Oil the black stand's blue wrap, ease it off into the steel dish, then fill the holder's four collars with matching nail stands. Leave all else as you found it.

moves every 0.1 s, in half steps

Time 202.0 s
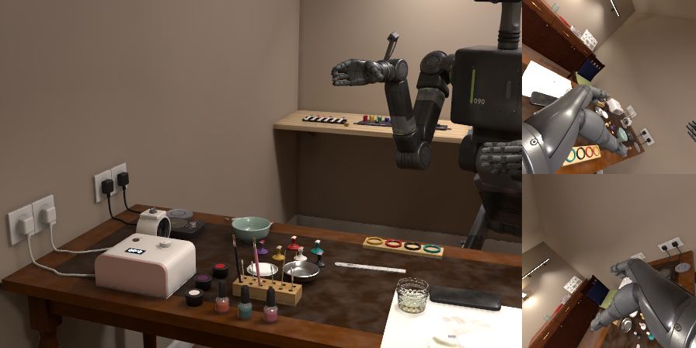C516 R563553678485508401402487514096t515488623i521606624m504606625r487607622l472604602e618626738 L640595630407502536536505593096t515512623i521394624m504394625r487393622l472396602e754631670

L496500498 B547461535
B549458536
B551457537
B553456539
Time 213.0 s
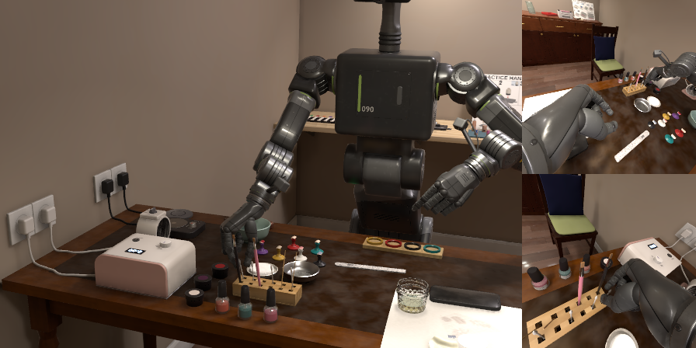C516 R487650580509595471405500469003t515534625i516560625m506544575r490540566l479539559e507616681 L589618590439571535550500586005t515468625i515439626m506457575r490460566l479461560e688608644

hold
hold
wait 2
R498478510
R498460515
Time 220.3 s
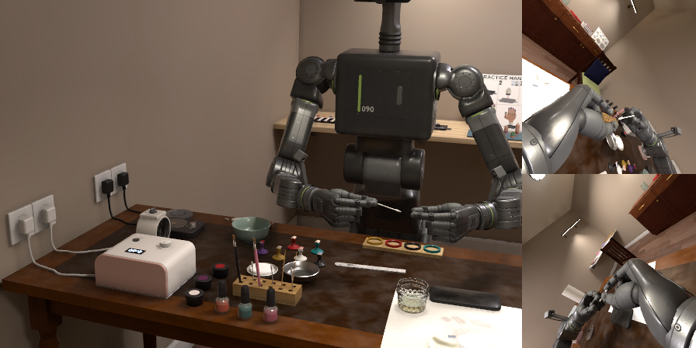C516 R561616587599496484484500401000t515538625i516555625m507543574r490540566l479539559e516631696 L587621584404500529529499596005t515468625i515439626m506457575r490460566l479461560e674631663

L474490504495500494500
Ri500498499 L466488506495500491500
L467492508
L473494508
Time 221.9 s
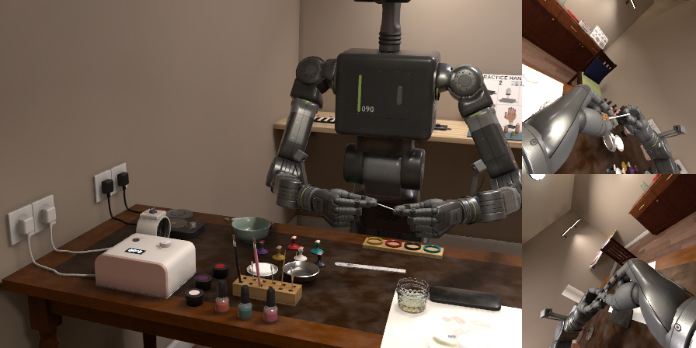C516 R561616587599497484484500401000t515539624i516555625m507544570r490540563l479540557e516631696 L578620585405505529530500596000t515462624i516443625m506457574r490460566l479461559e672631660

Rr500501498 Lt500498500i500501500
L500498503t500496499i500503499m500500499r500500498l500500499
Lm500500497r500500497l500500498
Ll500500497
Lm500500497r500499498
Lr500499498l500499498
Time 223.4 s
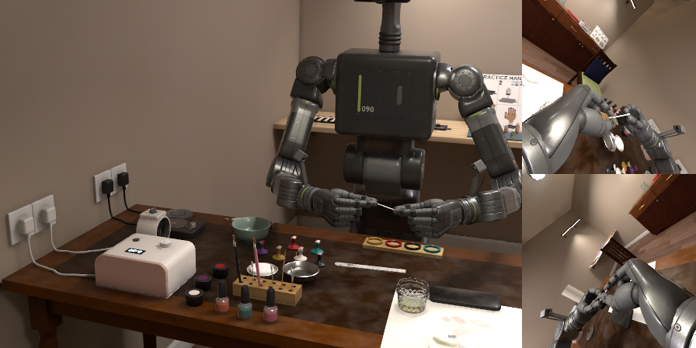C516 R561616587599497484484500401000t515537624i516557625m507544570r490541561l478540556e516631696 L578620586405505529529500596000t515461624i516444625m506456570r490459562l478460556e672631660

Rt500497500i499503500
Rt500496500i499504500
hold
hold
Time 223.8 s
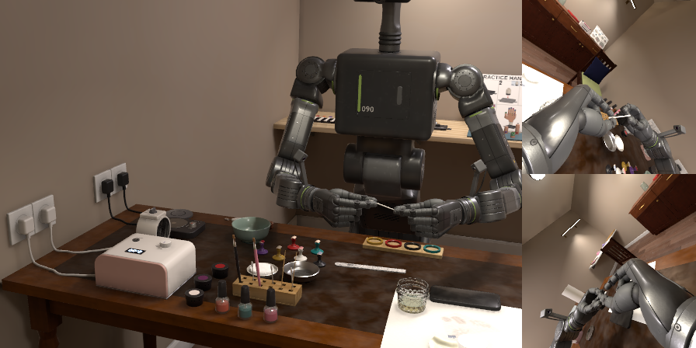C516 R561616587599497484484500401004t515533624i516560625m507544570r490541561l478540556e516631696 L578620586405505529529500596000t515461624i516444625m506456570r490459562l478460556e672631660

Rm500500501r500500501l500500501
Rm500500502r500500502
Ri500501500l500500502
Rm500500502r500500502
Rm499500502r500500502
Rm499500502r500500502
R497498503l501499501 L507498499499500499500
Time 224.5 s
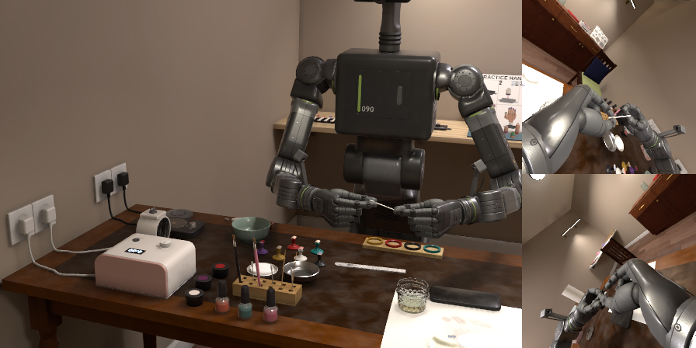C516 R561616587599497484484500401005t515533624i516561625m506543573r490541565l478540558e516631696 L578620586405505530530500596000t515461624i516444625m506456570r490459562l478460556e672631660

R490498504m500500501r500499501 L526496490498500494500
R480498504 L542496481495500488500
R476498506 L537498478489502478500
R474498507 L525502477486504469500
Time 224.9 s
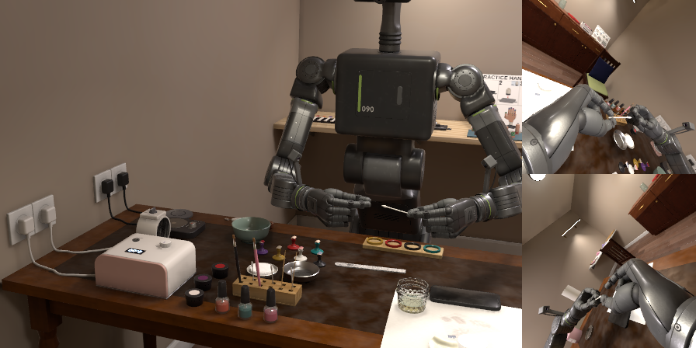C516 R558616588599497484484500401005t515533624i516561625m506543574r490540566l479539559e514631697 L585620582406515529530502595000t515461624i516444625m506456570r490459562l478460556e676627658

R473500508 L514502477485506465500
R471500512500500503500e475496511 L508502479485506465500
R471498515500500506500e468494515 L507502481484504466500
R469498519501502507500 L507504481484504466500
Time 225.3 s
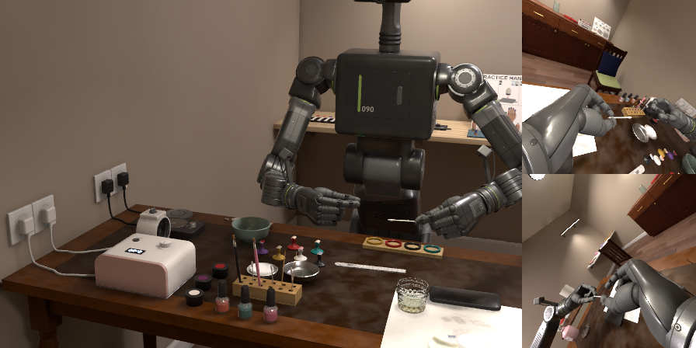C516 R551616590599499484484500401005t515533624i516561625m506543574r490540566l479539559e509630699 L588623576415544530535504594000t515461624i516444625m506456570r490459562l478460556e681619649

R470498524502502509500 L507504481484504464500t501498500
R470498527502502511500 L505502482484504464500
R470498529501500513500 L505502482485504465500
R470498529502502514500 L504504483485504465500
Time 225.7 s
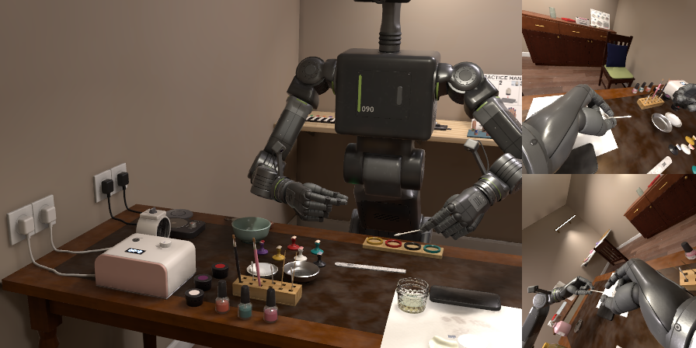C516 R545617595598508483483500402005t515533624i516561625m506543574r490540566l479539559e503629704 L590625572431568526539504592000t515461624i516444625m506456570r490459562l478460556e681612642

R471498528503502513500 L505504482484504466500
R473498530503502513500 L505504482484504466500
R473498530502500514500 L505504482485504465500
R473498530502500514500 L504504483485506465500
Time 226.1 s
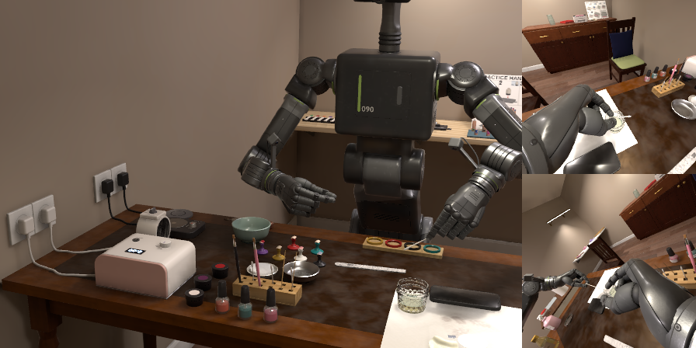C516 R539617601596519482481500402005t515533624i516561625m506543574r490540566l479539559e495627710 L592627567452585519543504590000t515461624i516444625m506456570r490459562l478460556e679607636

R471498528502502511500 L504506483484506466500
R471498528502502511500 L504506483482504465500
R474496528501502513500 L504506483485504465500
R477498526502502511500 L504506483485504465500
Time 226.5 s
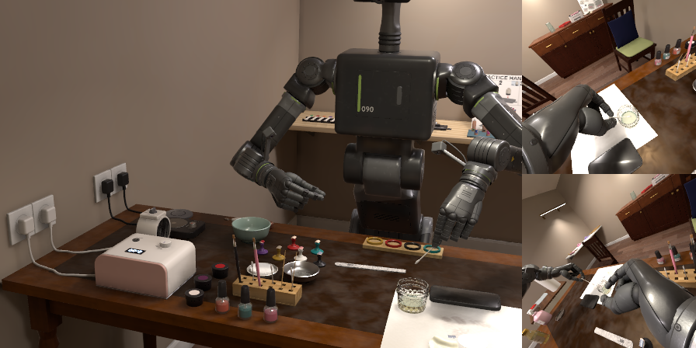C516 R533618607594528480479499402005t515533624i516561625m506543574r490540566l479539559e490625715 L594630563476597511547502588000t515461624i516444625m506456570r490459562l478460556e675602631

R480500520504500510500 L504506483485504468500
R485498516502500509500 L504506486486504472500e483482483
R489496512 L502504490490502480500
R494498511500500503500 L502500496495502488500
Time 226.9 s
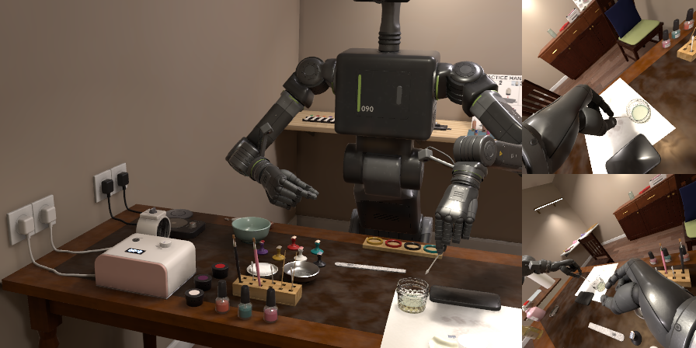C516 R529618609592533480479500402005t515533624i516561625m506543574r490540566l479539559e486622719 L595631559494600503549500587000t515461624i516444625m506456570r490459562l478460556e671599627

R498498507500500503500
R500498503 L501498501499500499500
Lt501497499i500502500
L501498501
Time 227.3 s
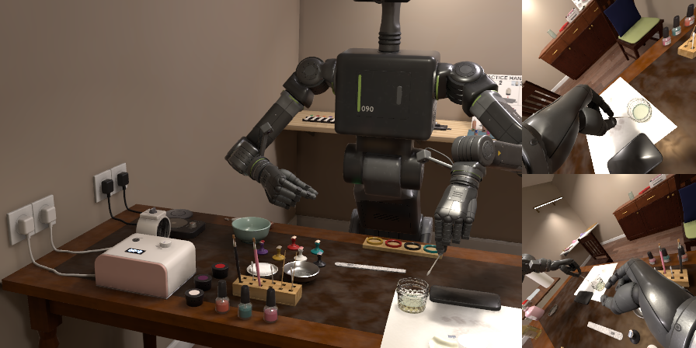C516 R529618610592534480479500402005t515533624i516561625m506543574r490540566l479539559e486622719 L595632559496600502550500587000t515461624i516443625m506456570r490459562l478460556e671599627

hold
hold
Li501504499
L501498501
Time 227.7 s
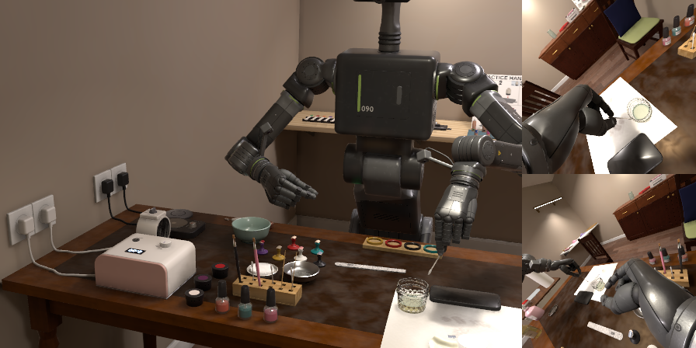C516 R529618610592534480479500402005t515533624i516561625m506543574r490540566l479539559e486622719 L595631559496600502550500587000t515460624i516444625m506456569r490459562l478460556e671599627

hold
hold
L485514492
L470530484
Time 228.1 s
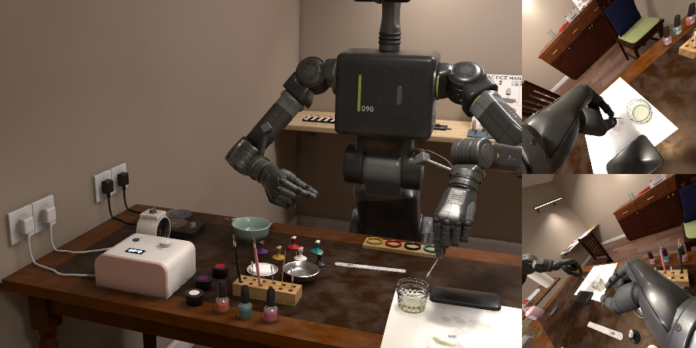C516 R529618610592534480479500402005t515533624i516561625m506543574r490540566l479539559e486622719 L593634558496600502550500587000t515461624i517444625m506456569r490459562l478460556e669599627

L465538488
L473538497i500503499
L481538506
L487538509
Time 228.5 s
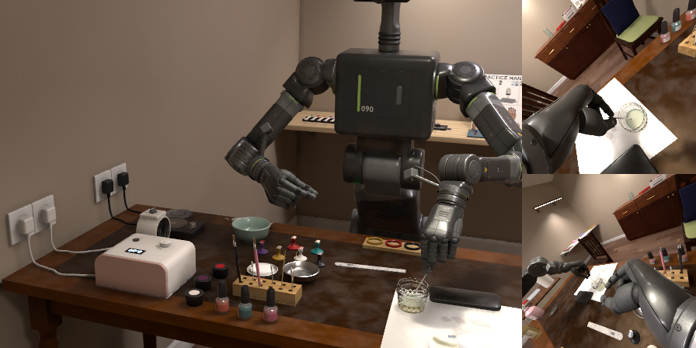C516 R529618610592534480479500402005t515533624i516561625m506543574r490540566l479539559e486622719 L588643557496600502550500587000t515461624i516444625m506456569r490459562l478460556e663603627

L490538509
L488532508
L493518507
L498506504
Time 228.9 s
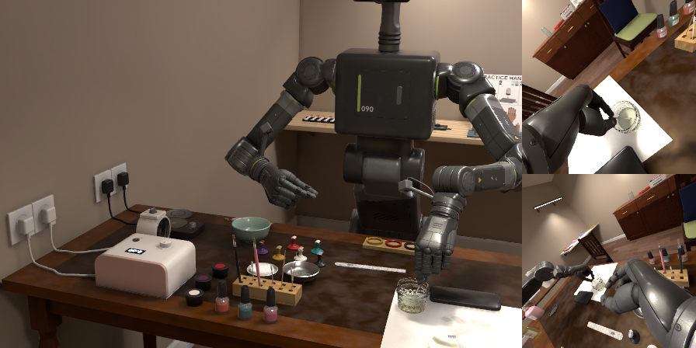C516 R529618610592534480479500402005t515533624i516561625m506543574r490540566l479539559e486622719 L586649558496600502550500587000t515461624i516444625m506456569r490459562l478460556e661606628

hold
hold
hold
L506474498
L512450492500502500500
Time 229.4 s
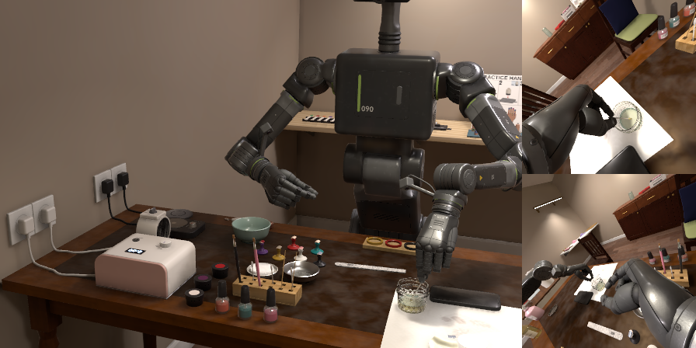C516 R529618610592534480479500402005t515533624i516561625m506543574r490540566l479539559e486622719 L586645557496600502550500587000t515461624i516444625m506456569r490459562l478460556e662605628

L515438492
L516440494501500501500
L513438494
L508440501503500503500
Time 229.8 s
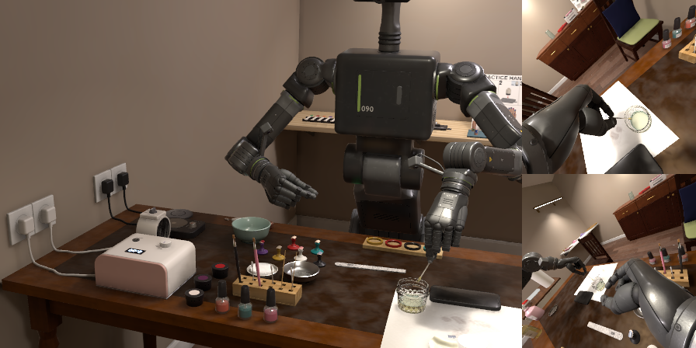C516 R529618610592534480479500402005t515533624i516561625m506543574r490540566l479539559e486622719 L589632556495600503550500586000t515461624i516444625m506456569r490459562l478460556e664600625

L487456530508500512500
L465480560514500522500e514510509
L451498578517502528500
L447508585518500529500
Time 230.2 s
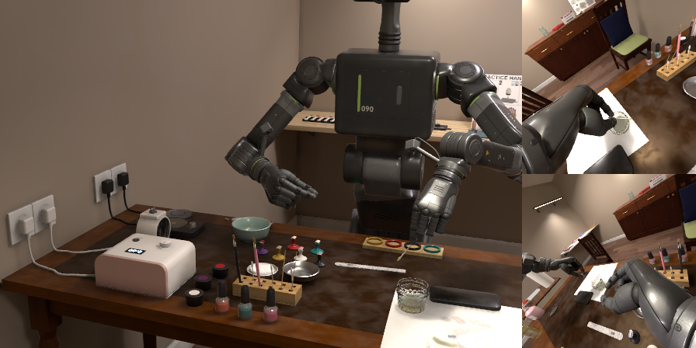C516 R529618610592534480479500402005t515533624i516561625m506543574r490540566l479539559e486622719 L582629567481598511551500586000t515461624i516444625m506456569r490459562l478460556e666602627

L444512587518500529500
L442512586518500529500
L442512586518500529500
L445514583517500528500
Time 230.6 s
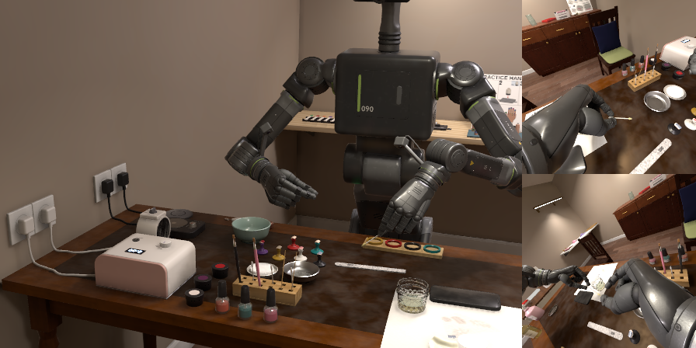C516 R529618610592534480479500402005t515533624i516561625m506543574r490540566l479539559e486622719 L569631585460589523550500587000t515461624i516444625m506456569r490459562l478460556e666611633

L450520576514502522500
L453526571510502518500
L460532560
L466534552501500504500
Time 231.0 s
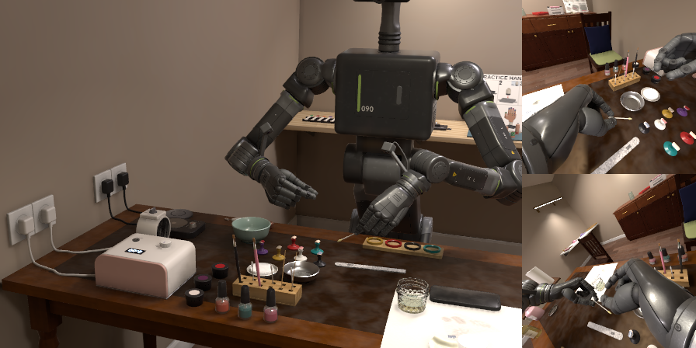C516 R529618610592534480479500402005t515533624i516561625m506543574r490540566l479539559e486622719 L557638602450581529551500586000t515461624i516444625m506456569r490459562l478460556e664620640

L472532544501500501500
L477528537
L487516522
hold
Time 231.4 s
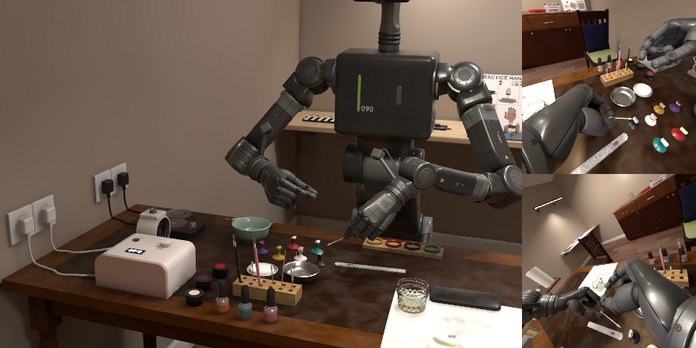C516 R529618610592534480479500402005t515533624i516561625m506543574r490540566l479539559e486622719 L553643608449581530551500586000t515461624i516444625m506456569r490459562l478460556e661624644

hold
hold
hold
hold
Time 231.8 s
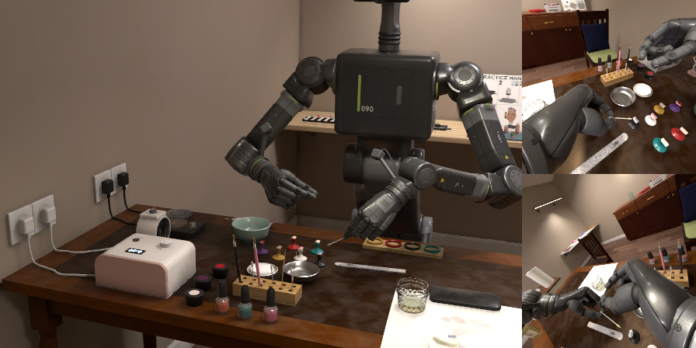C516 R529618610592534480479500402005t515533624i516561625m506543574r490540566l479539559e486622719 L553643608449581530551500586000t515461624i516444625m506456569r490459562l478460556e661624644

L503500500
hold
hold
hold
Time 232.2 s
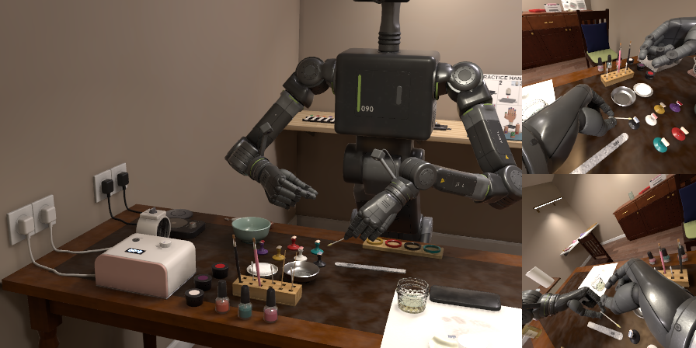C516 R529618610592534480479500402005t515533624i516561625m506543574r490540566l479539559e486622719 L553643608449581530551500586000t515461624i516444625m506456569r490459562l478460556e661624644

L487508503
L475520508500498500500
L475522508
L484518506
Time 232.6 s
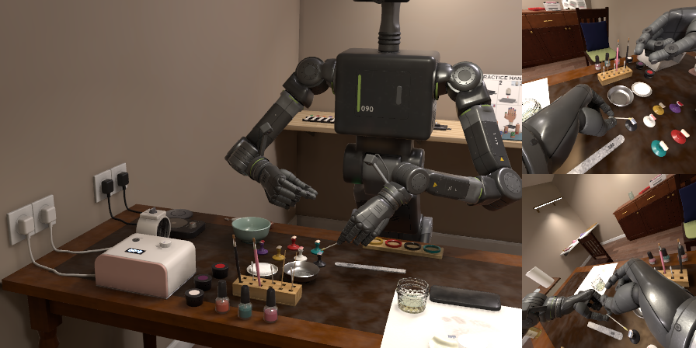C516 R529618610592534480479500402005t515533624i516561625m506543574r490540566l479539559e486622719 L549647609449581530550499587000t515461624i516444625m506456569r490459562l478460556e657626646

L493512504499500501500
L498510504
hold
L503500503
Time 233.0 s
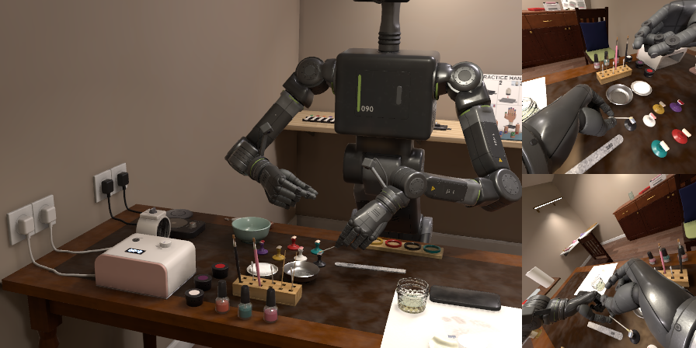C516 R529618610592534480479500402005t515533624i516561625m506543574r490540566l479539559e486622719 L548649609449581529550500587000t515461624i516444625m506456569r490459562l478460556e657627647

L503498503t499498499
L503498503
L503498503
L503498503t500497499
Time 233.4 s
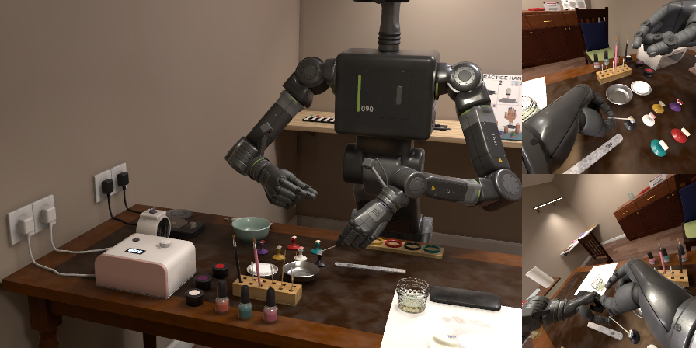C516 R529618610592534480479500402005t515533624i516561625m506543574r490540566l479539559e486622719 L548649610449581529550500587000t514461624i516444625m506456569r490459562l478460556e657627647

L503498503
L503498503
L503498503t501497500
L503498503
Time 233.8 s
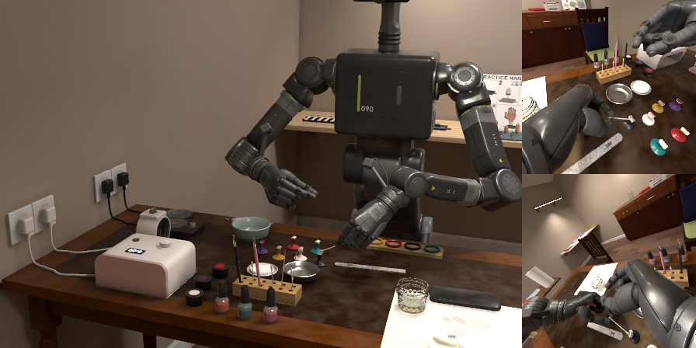C516 R529618610592534480479500402005t515533624i516561625m506543574r490540566l479539559e486622719 L548649610449581529550500587000t514461624i516444625m506456569r490459562l478460556e657627647

L501498504
L501498504
L501498504t501498499
L503498503i500502499m500500501r500500501l501500501
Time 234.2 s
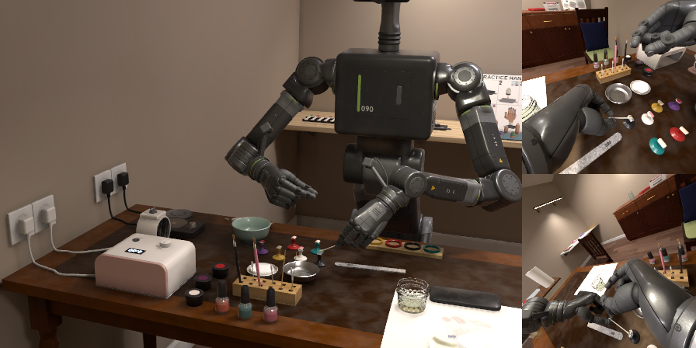C516 R529618610592534480479500402005t515533624i516561625m506543574r490540566l479539559e486622719 L548649611449581529550500587000t515461625i516444625m506456569r490459562l478460556e657627647

L504498504t500499499
Li500501500m500500502
Lt500497499i500503499m500500501
hold
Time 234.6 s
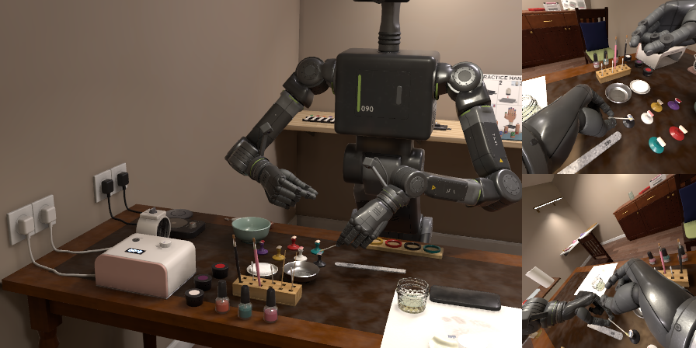C516 R529618610592534480479500402005t515533624i516561625m506543574r490540566l479539559e486622719 L549649611449581529550500587000t515461624i516444625m506457571r490459563l479460557e658627648

Lt501497499m500500499r500500499
Ll500500499
Lm500500498
hold
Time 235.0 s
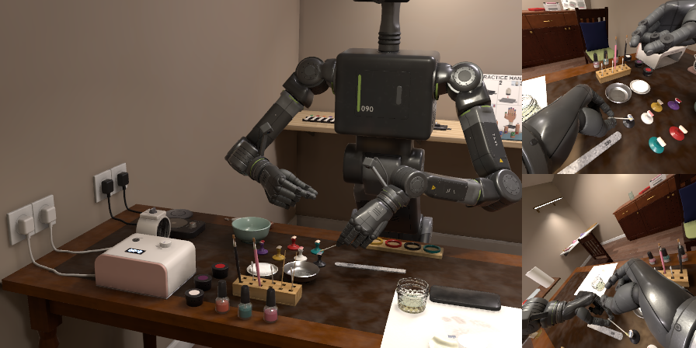C516 R529618610592534480479500402005t515533624i516561625m506543574r490540566l479539559e486622719 L549649611449581529550500587000t515461624i516444625m506456570r490459562l479460556e658627648

L501496501
R507498496 L503478500e503492489
R515496490500500497500 L506458498501498504500e507488483
R521494484500498494500 L518450487506496513500e520488490
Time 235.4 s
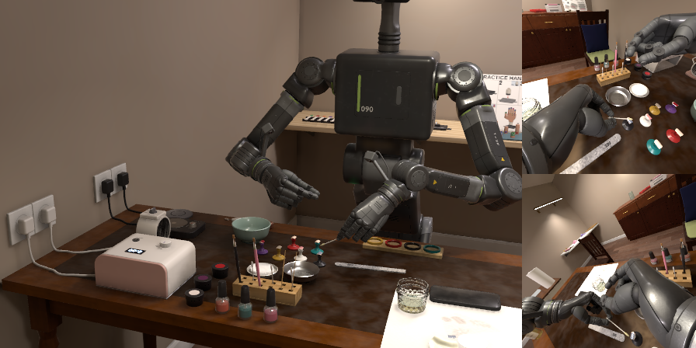C516 R531618608592532480479500402005t515533624i516561625m506543574r490540566l479539559e486623718 L549643611447579530549501587000t515461624i516445625m506456569r490459562l479460556e658626646

R524496482499498493500 L531454475510494520500e535492501
R527496479498498494500 L539462468514494528500
R530494476498498494500 L542470466514494531500
R530492476499498493500 L542474466512492532500
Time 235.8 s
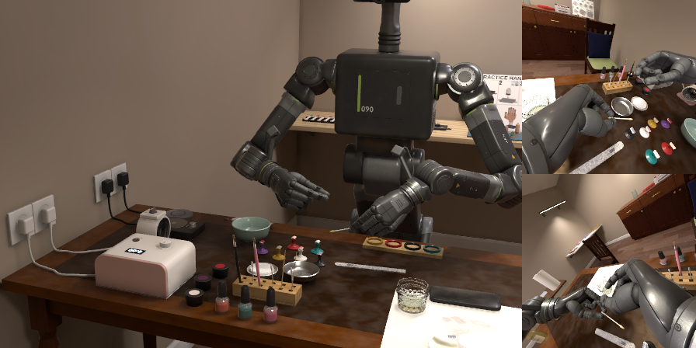C516 R537617603594528482481500402005t515533624i516561625m506543574r490540566l479539559e490624713 L557636604431564533545502589000t515461624i516445625m506456569r490459562l479460556e667624647

R531494475499498493500 L540474467512492532500
R531494475498500491500 L540476467514492531500
R530494476498500491500 L539476465514492531500
R530496476499498493500 L539474465515492532500
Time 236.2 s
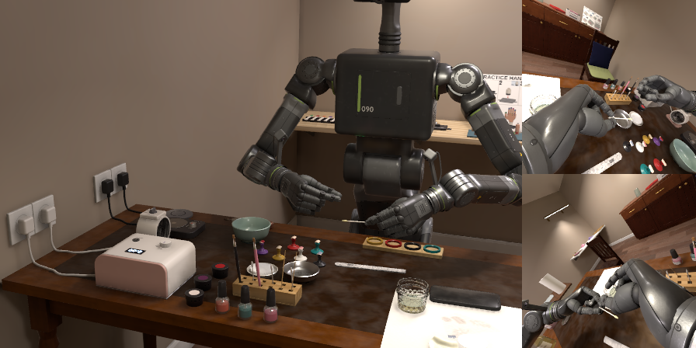C516 R543616598596521483482500402005t515533624i516561625m506543574r490540566l479539559e495626707 L565630596416543534539503592000t515461624i516445625m506456569r490459562l479460556e675623650

R530496476499498493500 L540474467515492532500
R528496478499498493500 L540474467514492531500
R525496480498498494500 L537476470514492531500
R521494484498500494500 L534476469514492531500
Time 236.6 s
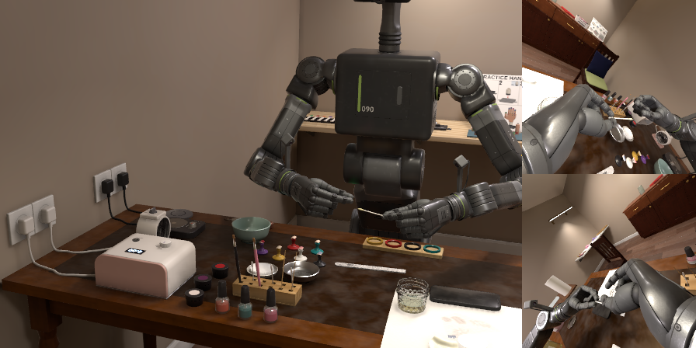C516 R549615593597517484484500401005t515533624i516561625m506543574r490540566l479539559e500626701 L573624589407519532532501595000t515461624i516445625m506456569r490459562l479460556e677625655

R516494488499500496500 L531478472511494528500
R513496491500500497500 L524482479509496522500
R507496493500500497500 L515486490506496513500
R503496497 L507492496504498507500
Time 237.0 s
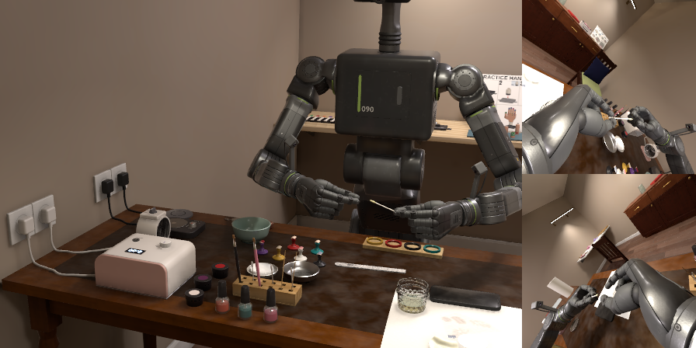C516 R552615591598514484484500401005t515533624i516561625m506543574r490540566l479539559e503627699 L578620584404504529529500596000t515461624i516445625m506456569r490459562l479460556e674629658

R501498501
hold
R500498503
hold
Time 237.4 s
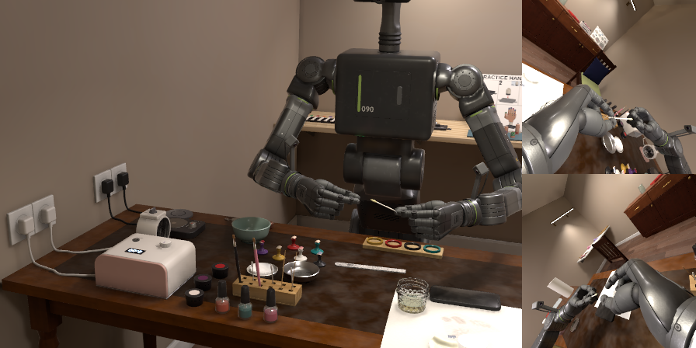C516 R552615591598514484484500401005t515533624i516561625m506543574r490540566l479539559e503627699 L578620584404503529529500596000t515461624i516445625m506456569r490459562l479460556e673629658

hold
L498498504
L496498504
hold
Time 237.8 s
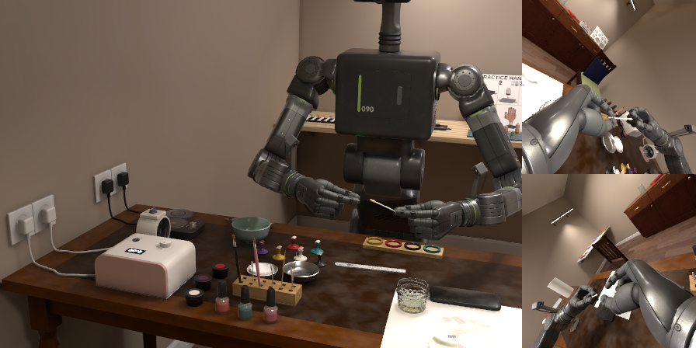C516 R552615591598514484484500401005t515533624i516561625m506543574r490540566l479539559e503627699 L577620584404503529529500596000t515461624i516445625m506456569r490459562l479460556e673629659

hold
hold
R517494501500500506500
R533492501501500513500
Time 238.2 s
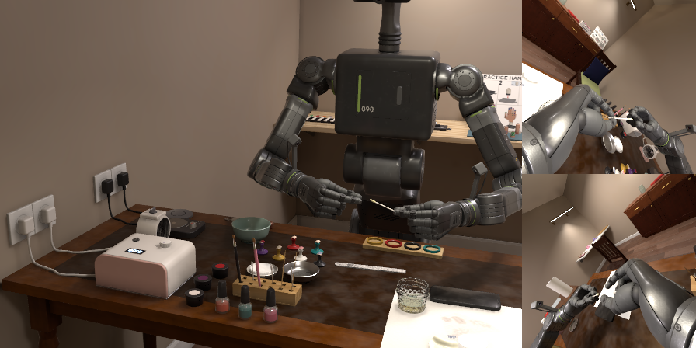C516 R554614591597517484484500401005t515533624i516561625m506543574r490540566l479539559e503626698 L577620584404503529529500596000t515461624i516445625m506456569r490459562l479460556e673629658

R537494499
R533500498500500506500
R528500499
R523500499e502496493
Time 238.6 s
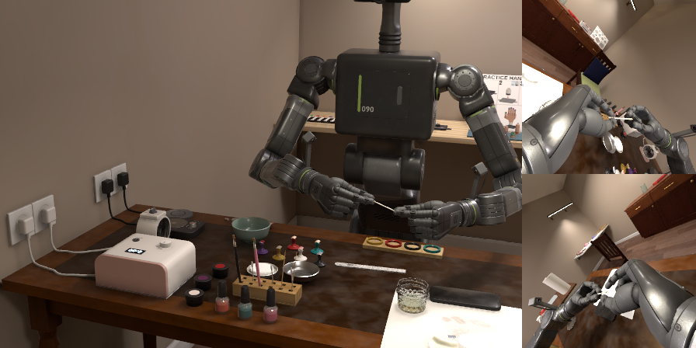C516 R561615590597521484484499401005t515533624i516561625m506543574r490540566l479539559e504626696 L577620584404503529529500596000t515461624i516445625m506456569r490459562l479460556e673629658

R513500499e499496496
R503500500500500500500e500498497
Re501500499
R500498503
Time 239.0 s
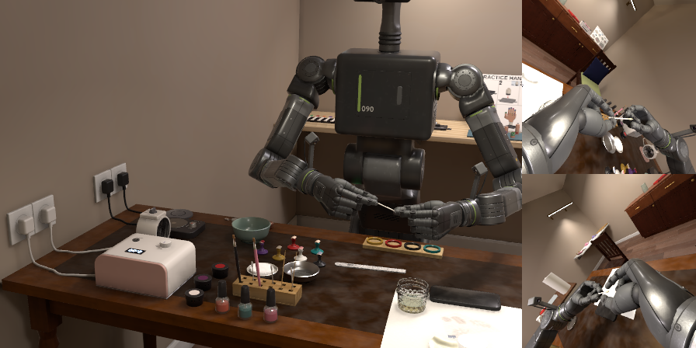C516 R562615590597521484484499401005t515533624i516561625m506543574r490540566l479539559e504625696 L577620584404503529529500596000t515461624i516445625m506456569r490459562l479460556e673629658

Rt500502500i500498500
R501496504t500504500i500496500
Rt500504500i500495500
Rt500501500i500498500
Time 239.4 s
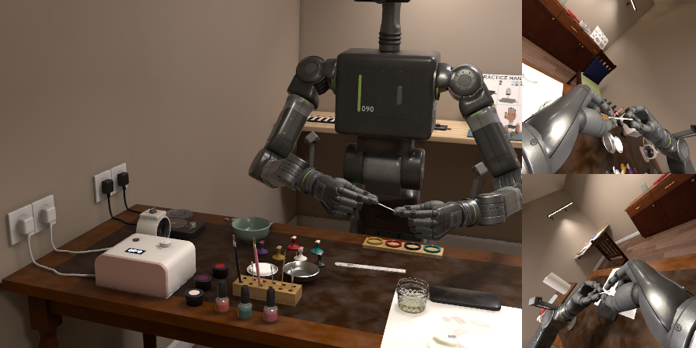C516 R562615590597521484484499401000t515536624i516557626m506543574r490540566l479539559e504625696 L577620584404503529529500596000t515461624i516445625m506456569r490459562l479460556e673629659

Rt501503499i501497499m500500499r500501499l500500499
Rt500501500i500498500m500500501r500501500l500500501
Rt500502500i500498500m500501500l501500500
Rt500501500i500498500m500500498r500500499l500500499
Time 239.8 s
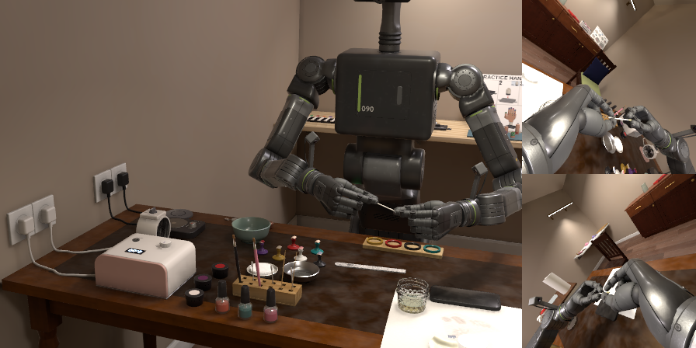C516 R562615590597521484484500401000t515538624i516555625m506544574r490541566l479539560e504625696 L577620584404503529529500596000t515461624i516445625m506456569r490459562l479460556e673629659

Ri500499500m500500501r500499500l500499500
Rt500502499i500497499m500499500l499500500
Rm500500499r500500499l500500499
Rm500500497r500501498l501501498
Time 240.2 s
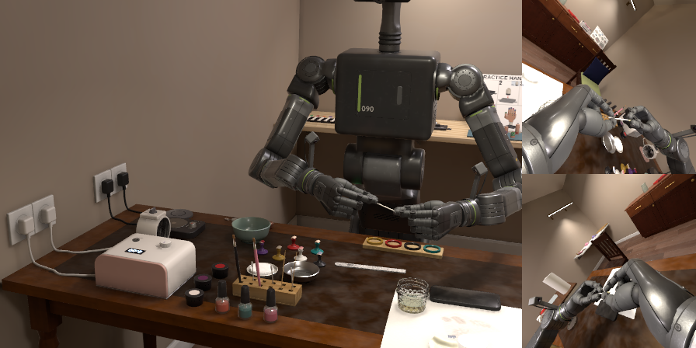C516 R562615590597521484484500401000t515539623i516554625m506543573r490540565l478539559e504625696 L577620584404503529529500596000t515461624i516445625m506456569r490459562l479460556e673629659

Rt500502500m500500497r500500497l501501498
Rm500500497r500501498l500501498
hold
Rr500501499
